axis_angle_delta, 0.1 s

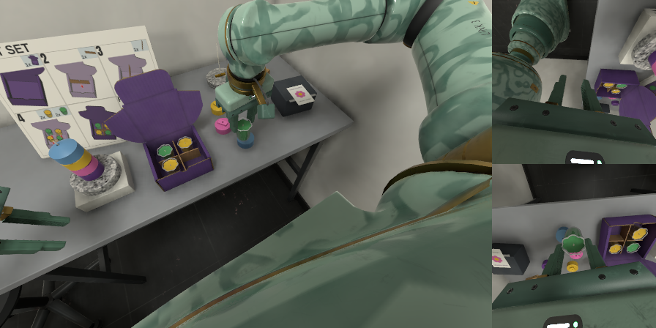R 417 -211 164, 14 -1 -99, -9 100 -2, 40. L 357 192 174, -14 -49 -86, 96 -28 1, 30. Base. Camera 122 -37 518, 45 -28 -85, -53 -85 0

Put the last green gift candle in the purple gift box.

right position: 1.7 5.2 -0.6; rotation: 0.14 -0.08 -0.99 3.0; gripper: 3.5
left position: 0.0 0.0 0.0; rotation: -0.97 0.19 0.14 0.1
